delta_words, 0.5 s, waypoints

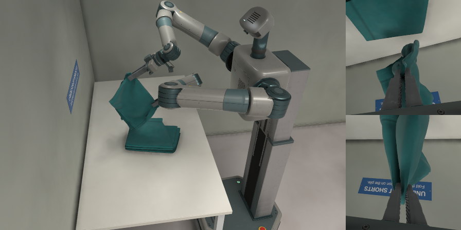R -221 775 1355, -82 57 6, -7 0 -100, 10. L -107 939 1347, -82 57 6, -8 0 -100, 8. Base. Camera 2007, 0 60 80, 100 1 0

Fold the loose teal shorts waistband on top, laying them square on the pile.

R up 1 tipaway 0 close 5 L right 0 tipaway 0 open 34 B500500500
